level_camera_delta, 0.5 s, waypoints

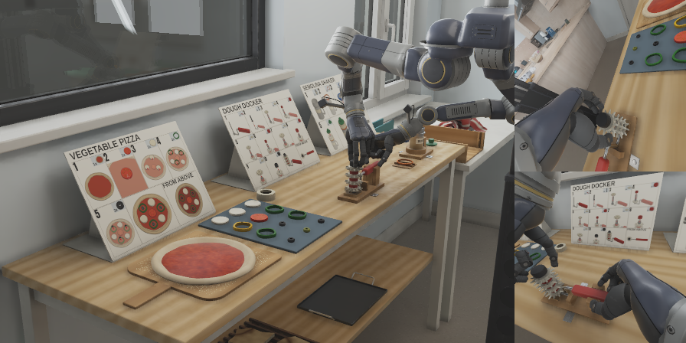R 391 625 2060, -39 74 -55, -82 0 58, 18, tips 15 24 124, 15 70 125, 6 44 73, -10 40 66, -21 39 60. L 307 587 1945, 0 100 0, -17 0 98, 50, tips 16 -15 124, 23 -80 125, 6 -79 125, -10 -41 63, -21 -39 57. Base. Camera 713, 0 31 95, 100 0 0

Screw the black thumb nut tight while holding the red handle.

R500492501500500500502t499500501i499503501m500499500r500499500l500500500 L498466489500500500499t500500500i500500500m500500500r500500502l500500501 B500499500
